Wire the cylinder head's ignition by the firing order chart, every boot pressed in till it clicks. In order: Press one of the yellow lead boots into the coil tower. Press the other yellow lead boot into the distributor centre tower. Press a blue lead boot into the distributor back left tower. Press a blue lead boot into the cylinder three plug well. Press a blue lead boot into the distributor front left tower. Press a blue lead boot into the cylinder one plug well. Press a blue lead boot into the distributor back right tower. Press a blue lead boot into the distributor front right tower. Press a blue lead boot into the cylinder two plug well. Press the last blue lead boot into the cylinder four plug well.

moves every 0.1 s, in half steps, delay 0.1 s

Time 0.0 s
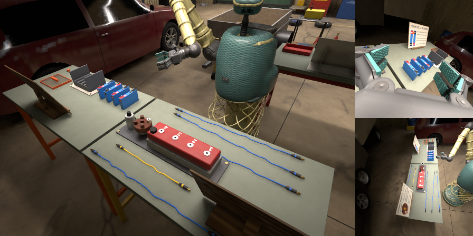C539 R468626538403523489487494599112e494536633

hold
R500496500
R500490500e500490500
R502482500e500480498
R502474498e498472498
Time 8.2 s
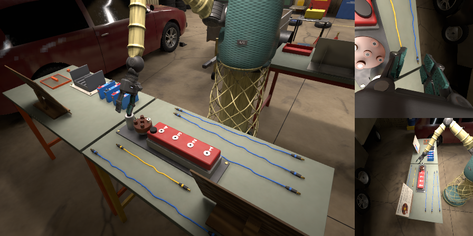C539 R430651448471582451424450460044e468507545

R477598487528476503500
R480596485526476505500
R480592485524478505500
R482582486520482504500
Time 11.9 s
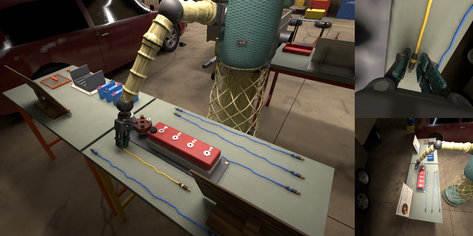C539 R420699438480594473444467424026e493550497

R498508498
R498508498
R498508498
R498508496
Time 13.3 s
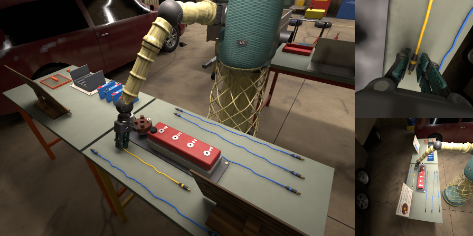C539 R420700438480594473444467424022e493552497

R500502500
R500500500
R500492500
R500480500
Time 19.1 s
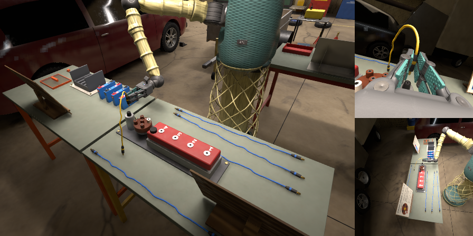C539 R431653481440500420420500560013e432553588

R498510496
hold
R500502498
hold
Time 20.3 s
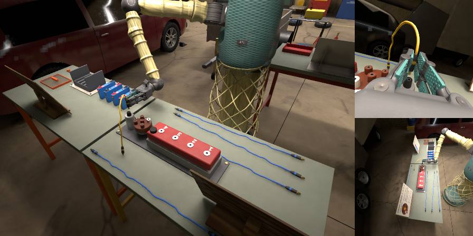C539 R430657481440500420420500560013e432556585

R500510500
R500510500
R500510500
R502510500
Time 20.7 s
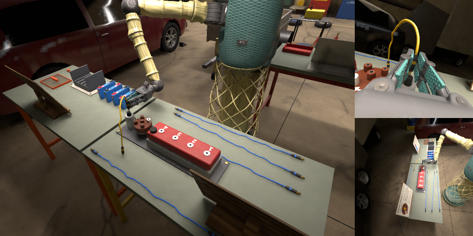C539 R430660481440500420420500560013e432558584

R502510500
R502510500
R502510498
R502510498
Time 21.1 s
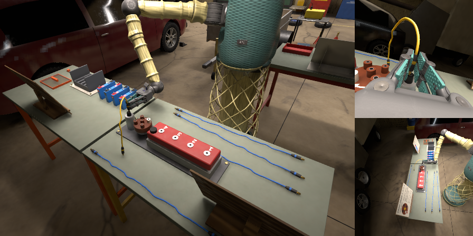C539 R430662481440500420420500560013e432560582

R502510500
R500514500
R500520500e504506484
R500524498e501504488
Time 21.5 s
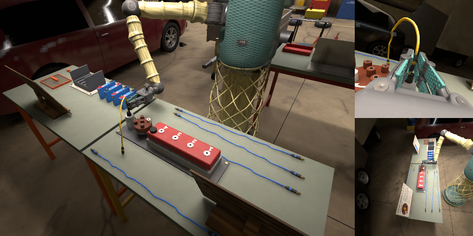C539 R430663481440498420420500560013e432561581

R498502498500500498500
R498502498502498496500
hold
hold
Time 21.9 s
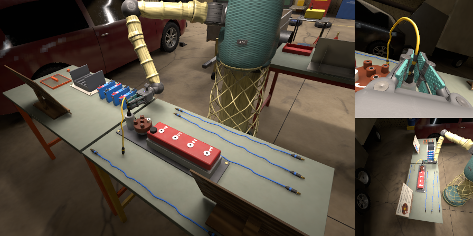C539 R430663481441498420420500559013e432561581

hold
hold
R500500498502500496500
R500496498
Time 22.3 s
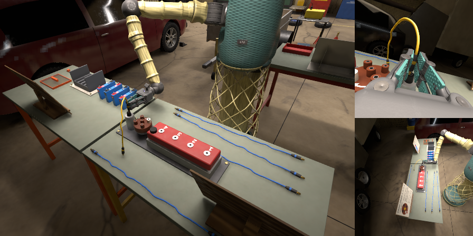C539 R430663481441499420420500559013e432561581

hold
hold
hold
hold
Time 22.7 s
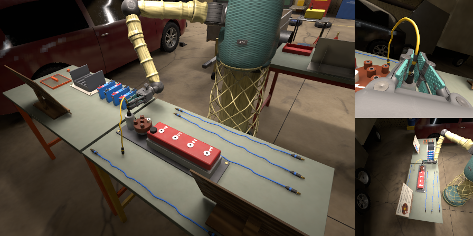C539 R430662481441500420420501559013e432560582

R502496500
R502492500
R502488500
R502484500
R502484500
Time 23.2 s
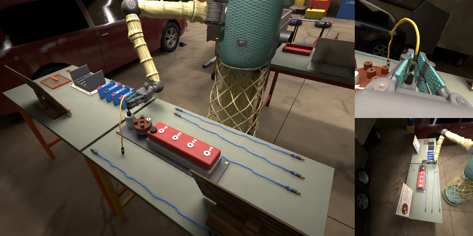C539 R430661481441500420420501559013e432559583

R502486500
R500490500
R500494500500500502500
hold
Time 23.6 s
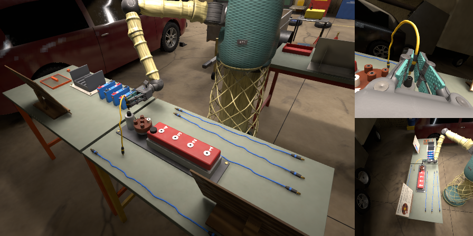C539 R430658481441500420420501559013e432557585

hold
hold
R500500498
R500506500
R500510500
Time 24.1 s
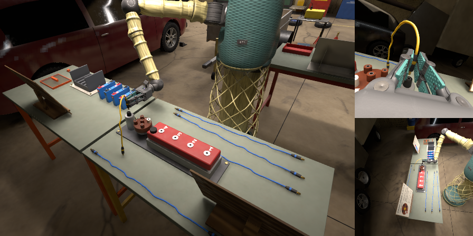C539 R430658481441500420420500559013e432557584

R502510500
R502510500
R502510500
R502510500
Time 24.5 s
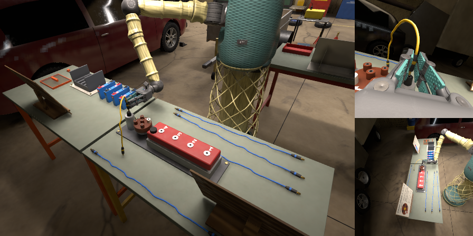C539 R430660481441500420420500559013e432559583

R502510500
R502510500
R502510500
R500514500
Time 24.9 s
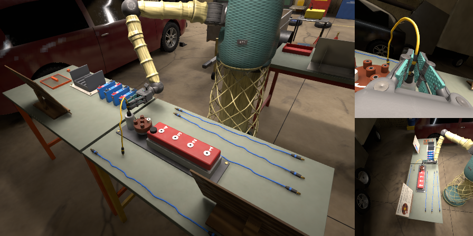C539 R430663481441499420420500559013e432561582

R500518498
R500522498
R500528498
R498532498
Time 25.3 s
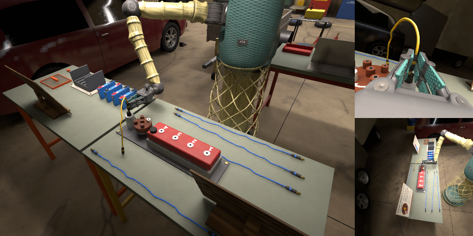C539 R430663481440497420420500560013e432562581

R497504496502500498500
hold
hold
R500504498
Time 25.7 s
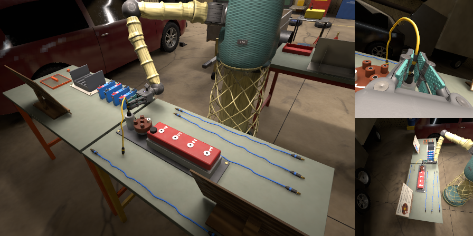C539 R430663481440497420420499560013e432562581

hold
hold
R500498498
R500494498
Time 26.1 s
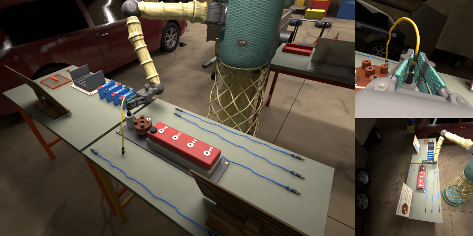C539 R430663481440497420420499560013e432562581

hold
hold
hold
R502496500
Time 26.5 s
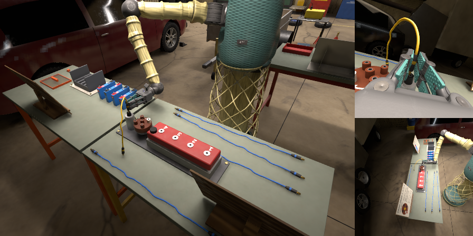C539 R430662480440497420420500560013e432561582

R502492500
R502486500
R502482500502500498500
R502484500
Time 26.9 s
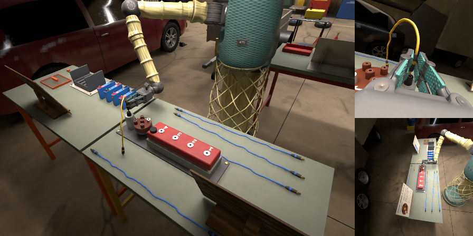C539 R430661480440497420420500560013e432560583

R502486500500498498500
R500490498
hold
R502498500
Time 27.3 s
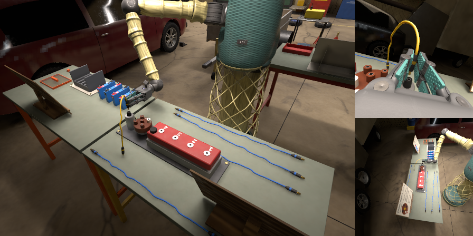C539 R430658480441499419419500559013e432558586

R502498500
hold
hold
hold
hold
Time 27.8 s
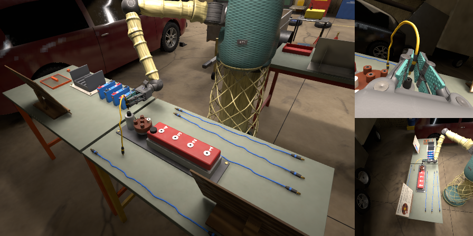C539 R429658480441499419419500559013e432558586

hold
R504502502
R504506502
R504510502
R502510500
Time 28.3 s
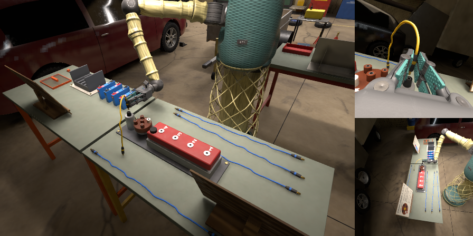C539 R430659481441499419419500559013e432558585

R502510500
R502508500
R502508500
R502510500
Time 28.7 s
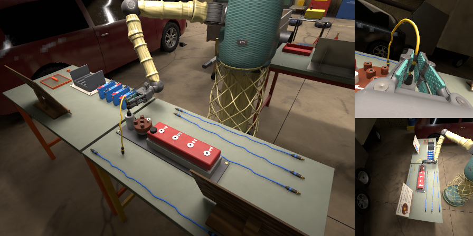C539 R430661481441499419419500559013e432560584

R502510500e501502488
R502510500
R500510498
R500514498
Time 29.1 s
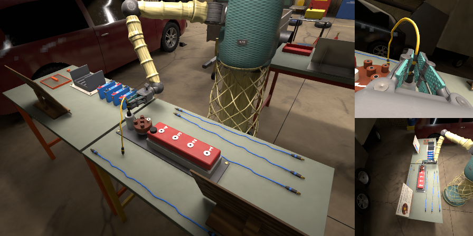C539 R430663481441498420419500559013e432561582

R500518498502500498500
R500522498
R498528498
R498532498
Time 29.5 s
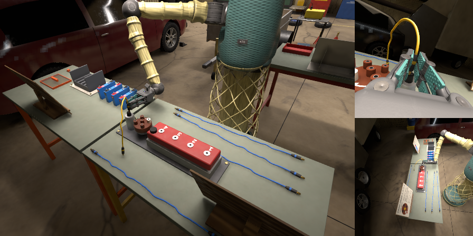C539 R430663481440496420420500560013e432562581

R497504496500500500500
R497504496502500498500
hold
hold
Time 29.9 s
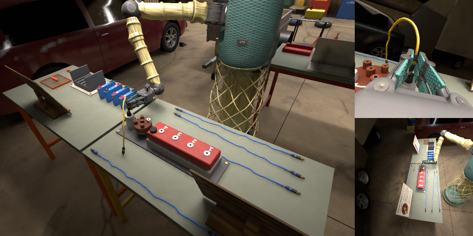C539 R430663481440496420420499560013e432563581

hold
hold
R498500496
R498496496
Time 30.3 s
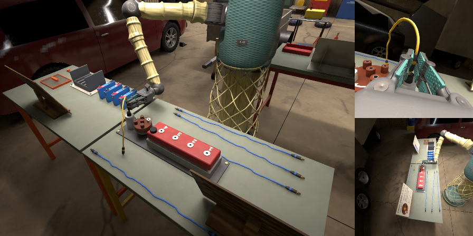C539 R430663481440496420420499560013e432563581

R498494496
hold
hold
hold
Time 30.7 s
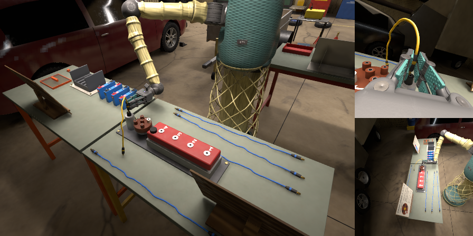C539 R430662480440496420420500560013e432562581

hold
hold
hold
R502496500
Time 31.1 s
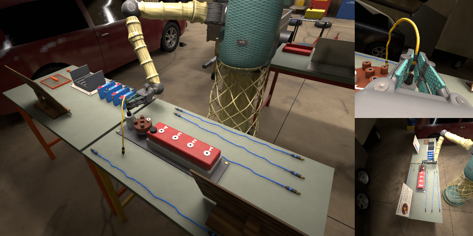C539 R430662480440496420420500560013e432562581

R502492500500500498500
R502488500
R502486500502498498500
R502484500502498498500
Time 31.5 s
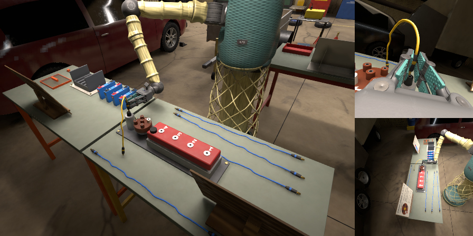C539 R430660481440497420420500560013e432561583

R502486500502500498500
R502490500
hold
R500498498
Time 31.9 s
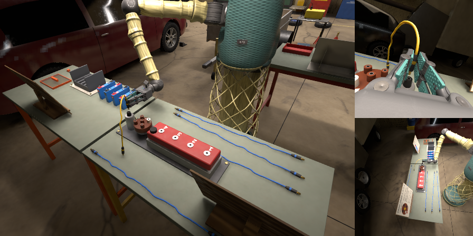C539 R430658481441499420420500559013e432558585

hold
hold
hold
R502500500
R502506502
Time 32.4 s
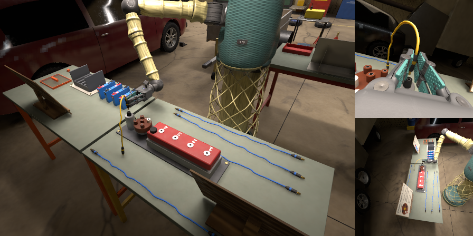C539 R430658480441499420420500559013e432558585

R502510502
R502510500
R502508498
R502508498
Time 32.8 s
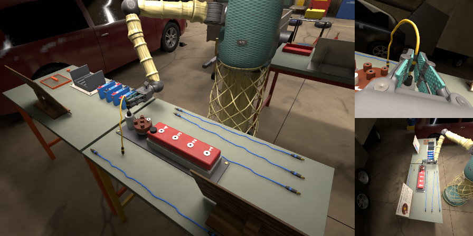C539 R430660481441499420420500559013e432560584

R502510500
R500510502
R500510500
R502508500
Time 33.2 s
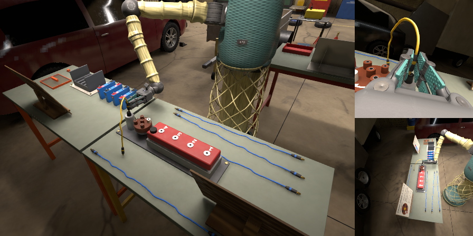C539 R430663481441499420420500559013e432561583

R502510500e501502490
R502514500e501502490
R500518500
R500524500
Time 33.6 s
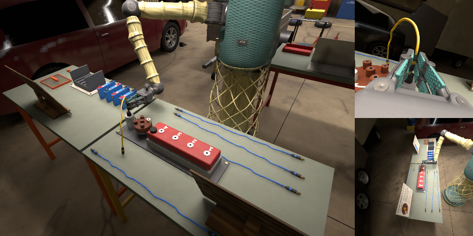C539 R430663481440497420420500560013e432562581

R500528498
R500532498
R498536498507498493500
R497504496502500498500
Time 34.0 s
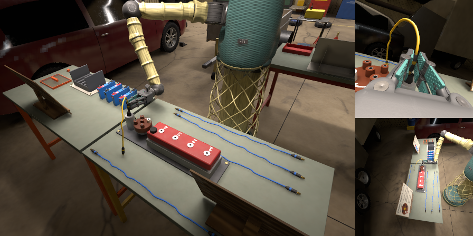C539 R430663481440494420420500560013e432564580

R497504496502500498500
hold
hold
hold
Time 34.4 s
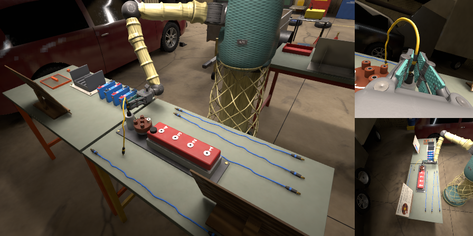C539 R430663481440494420420500560013e432564581

hold
R500498498
R500494498
R502492498
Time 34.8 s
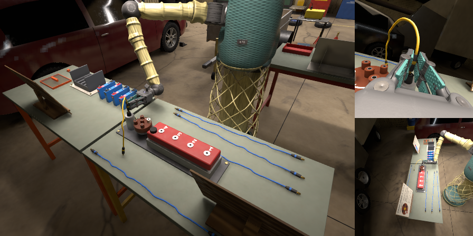C539 R429663481440495420420500560013e432563581

hold
R502498500
hold
hold
hold
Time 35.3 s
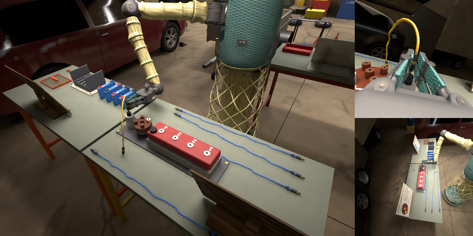C539 R429662480440495420420500560013e432563581

R502496500
R502492500
R502488500502500498500
R502486500504500497500
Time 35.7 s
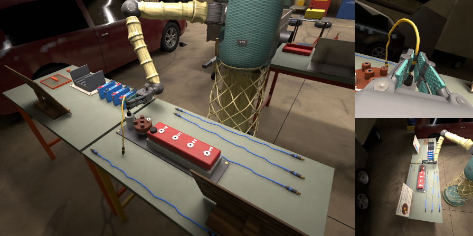C539 R430661480440495420420500560013e432562582

R502484500
R502486500502498498500
R500492498
R500494498
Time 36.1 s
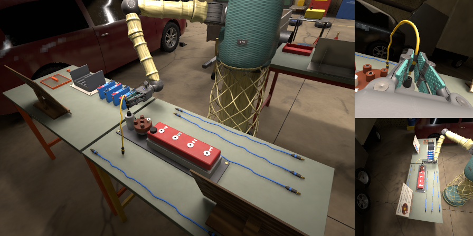C539 R430658481441499419419500559013e432559585

hold
hold
hold
R504500500500500498500
R504504500
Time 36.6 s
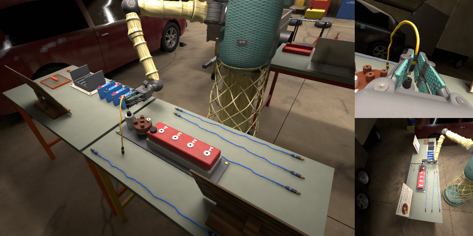C539 R429658480441499419419500559013e432558586

R504508502502500498500
R502510500
R502510500
R502510500
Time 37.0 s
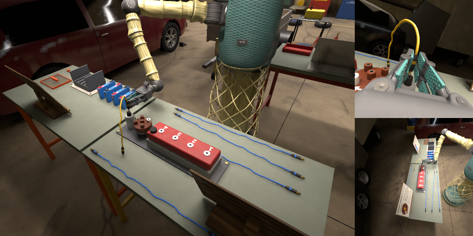C539 R430660481441500419419500559013e432559585

R502508500
R500508500
R500510500e501504488
R502510500e502502486
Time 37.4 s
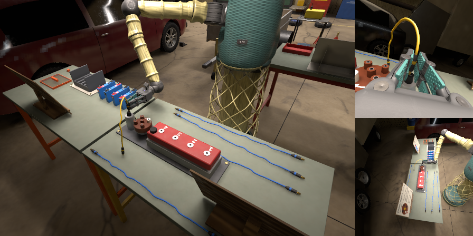C539 R430662481441500419419500559013e432560584

R502510498
R502514498
R500518500
R500522500
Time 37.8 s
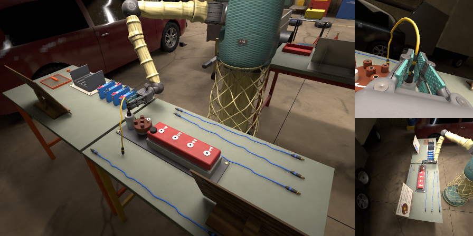C539 R430663481440498420420500560013e432561582

R500528498
R500532498
R497504496500500500500
R497504496
